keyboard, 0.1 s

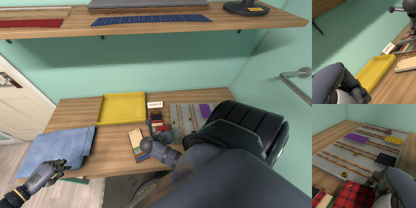R 45 699 318, -9 85 52, 99 0 17, 50, tips 16 3 124, 16 92 125, 7 44 63, -10 41 57, -22 42 51. L -400 605 104, 22 87 44, -40 49 -77, 0, tips 21 -44 80, 18 -48 125, 6 -44 75, -10 -40 66, -22 -38 60. Base. Head -42 52. Camera 795, 0 79 62, 100 0 0

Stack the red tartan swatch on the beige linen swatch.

R> a24 f1 s4 q2 x15 ring -1 1 -1
